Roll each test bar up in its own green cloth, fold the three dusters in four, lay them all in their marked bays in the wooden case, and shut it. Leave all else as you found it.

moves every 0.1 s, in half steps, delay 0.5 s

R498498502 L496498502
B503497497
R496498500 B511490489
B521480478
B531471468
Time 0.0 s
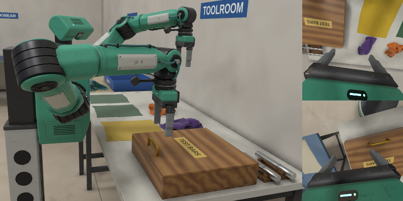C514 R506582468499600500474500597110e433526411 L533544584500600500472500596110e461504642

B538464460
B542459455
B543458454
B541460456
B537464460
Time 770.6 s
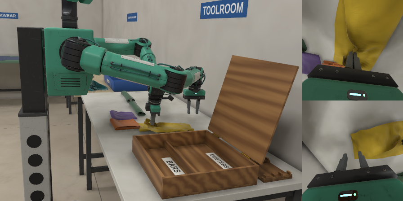C514 R554615629500600500401500489035e517554544 L501632626494597523517524404002e481532692

L498498500
hold
hold
L498500500500500500506
L498500498
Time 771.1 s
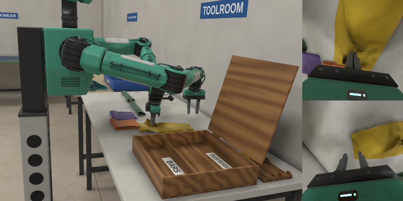C514 R554615629500600500401500489035e517554544 L501632627494597523517524404002e481532691

L498496498
L498486496496500498500
L498476496494500499500
L496468496492500499500
L493466495490500497506
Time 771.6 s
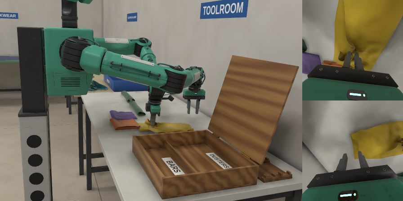C514 R554615629500600500401500489035e517554544 L501632626494597524517524404012e481532691

L492468499488498495500e490478525
L486472503488496497504e487482533
L479476510488496497500
L473478514488494497504
L471480517488494495500
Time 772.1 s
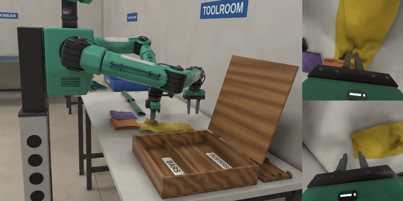C514 R554615629500600500401500489035e517554544 L501627625495598519517519403014e480530694

L471482517488494497504
L475486514490496497500
L481488510492498499500
L488492505
hold
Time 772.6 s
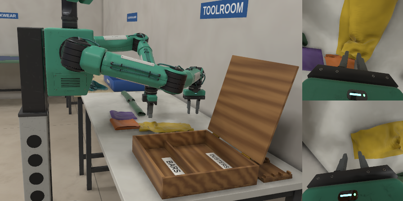C514 R554615629500600500401500489035e518554544 L496621627498600507521507403026e476525703

L498500498500500500500
hold
hold
R494498505500492500500 L496500502
R493498507500482500500 L497504506
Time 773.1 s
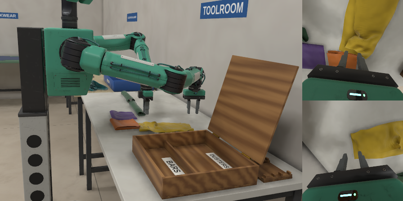C514 R554615629500600500401500489035e518554544 L492618630500600500524500403030e471524713

R493500509500476500500 L497508508
R493500511500474500500 L497510510
R491498513500470500500 L497510510
R491498513500468498500 L497512510
R489498515500466498500e502490518 L497512510
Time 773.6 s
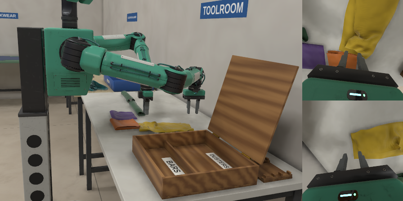C514 R554615630500600500401500485035e518554544 L492618630500600500524500403030e471525713

R489500515500464500500 L497512512
R489500515500464500500 L497512512
R489502515500464500497 L495512510
R489500515500464500500 L495510509
R489500513500464500500 L497510508
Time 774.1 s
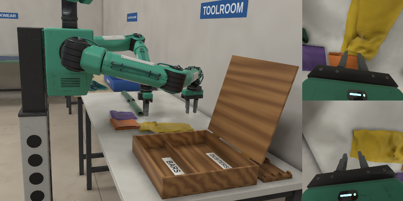C514 R552616633500600500409500459035e517554546 L491622633499600500524500403030e471526714

R489500511500466500500 L497508508
R491500511500466500500 L497506508
R491500511500468500500 L498504504
R491502511498468500500 L498502502
R491506511498466500500 L498500500
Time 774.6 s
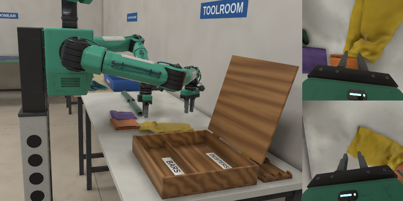C514 R550616637500600500428500431032e518553550 L491625636500600500524500403030e469528717

R489510511500466500500
R489512511500466500500
R489512509498464498500e497500516
R491514509498464498500e498498518
R491514509498466500500
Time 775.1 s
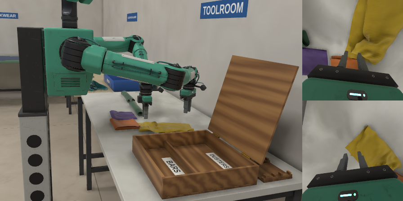C514 R548617641499600499452499412032e517553553 L491627638500600500524500403030e469529718

R491516511498468500500
R489516509500468500497
R491516507500470500500
R493514507498472500500
R493512507498474500500
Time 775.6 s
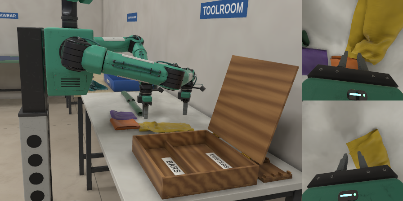C514 R546621644500600498484498401032e517553556 L491627638500600500524500403030e469529718

R493510507500478500500
R494508505500482500500
R494504503500486500500
R496502500
hold
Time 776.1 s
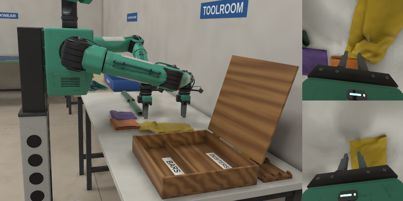C514 R544626646500600497512497401029e516555560 L491627638500600500524500403030e469529718

hold
hold
R494504501 L498508498
R492514501502500500497 L498518498500500500497
R490522503504500500497 L500526498
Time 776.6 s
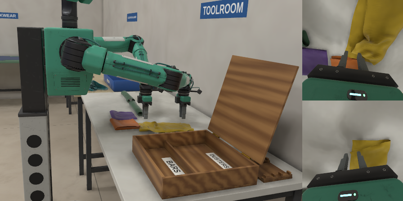C514 R543628647501600497524497403029e515556561 L491627638500600500524500403030e469529718

R488522503504500502500 L500526496e505514493
R490518503 L498524496e507510491
R492514501502500500500e499504506 L498518498e503512494
R494508501502500500500 L498510498
hold
hold
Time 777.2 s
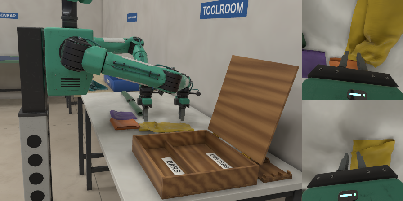C514 R541631648500600498524498403026e515558561 L491631638499600500524500403027e469532717

L500498500
R498498498
R498504498 L498504500
R498508498 L498510498
hold
hold
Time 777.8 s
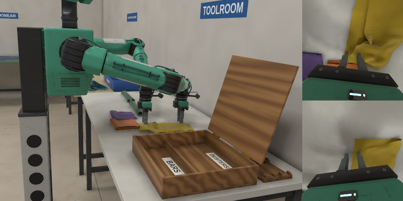C514 R540634649500600500524500403026e514560561 L490635637499600500524500403027e470534716

hold
R498500498 L498502500
hold
hold
hold
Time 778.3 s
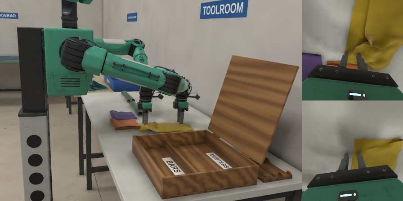C514 R540636648500600500524500403026e514560561 L491636637499600500524500403027e470535716

R498500500 L498502498
hold
hold
R500500498
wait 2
R498500498
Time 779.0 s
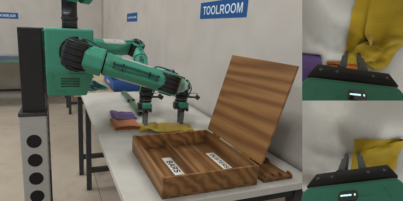C514 R540636648500600500524500403026e514560561 L491636637500600500524500403027e470535716

hold
R498502498
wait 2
R498500498500500500497 L500502498500500500497
R500500496500500500493 L500502496500500500493
R499502494 L499502494
R499502494500500500497 L499502494500500500495
R499500494 L499502494
R499500492500500500495 L499502492500500500495
L499502492
R499502494
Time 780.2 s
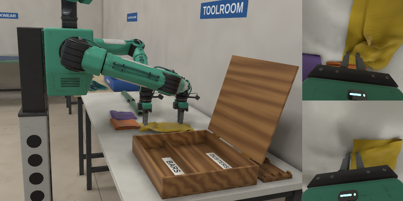C514 R540636648500600500524500403019e514561561 L491636637500600500524500403020e470535715

L498502496
hold
hold
hold
R500502496500500500497 L500502496500500500496
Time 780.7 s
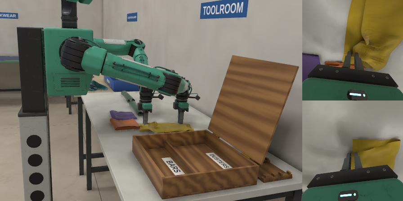C514 R540636647500600500524500403011e514561560 L491636636500600499524499403012e471535714

L499502494500500500490
R499502494 L499502492500500500496
R499502494 L499502492500500500495
hold
L499502494
hold
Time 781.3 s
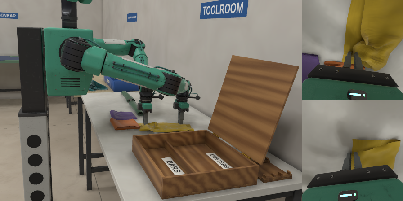C514 R541636647500600500524500403009e514561560 L491636635500600499524499403003e471535714

hold
hold
hold
hold
R498494498500500500505
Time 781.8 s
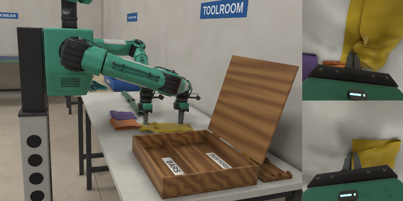C514 R541636646500600500524500403008e514561559 L492636634500600500524499403003e472536713

R498488500500500500508
hold
R496494500502500500506
R496498496
R497498494500500500506
R497498494
R497498494
hold
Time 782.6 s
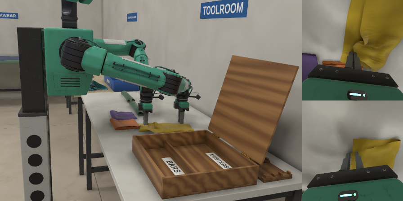C514 R541635646500600500524500403016e515560559 L492636634500600500524500403003e472536713

hold
hold
R500502500
R500508500
R498510498
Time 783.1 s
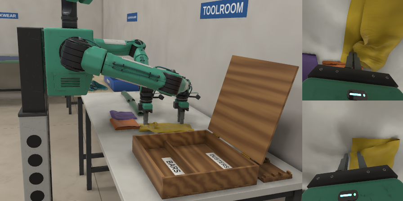C514 R540635645500600500524500403028e515560558 L492636634500600499524499403003e472536713

R498508498
hold
hold
R498504498500500500497
R500504496500500500493
R499504494
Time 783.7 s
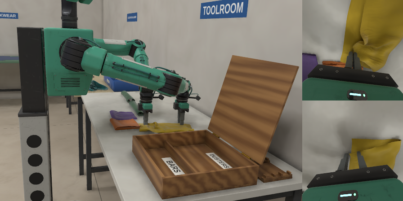C514 R540636645499600500524500403028e515561558 L492636634500600499524499403003e472536713

R499504494500500500495
R499504492
R499504492500500500495
R501504490
hold
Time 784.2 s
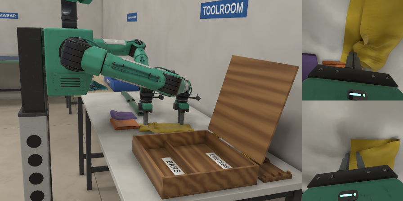C514 R541636645500600500524500403021e515561558 L492636634500600500524499403003e472536713

R499504494
hold
hold
R498504500500500500507
R496504504500500500514
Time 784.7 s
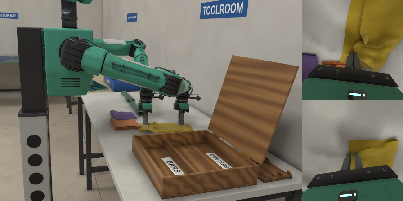C514 R541636644500600500524500403013e515561557 L492636634500600499524499403003e472536713

R495504507
R497504506
R496502504504500502500
R498502500510500501500
R498500498512500503500
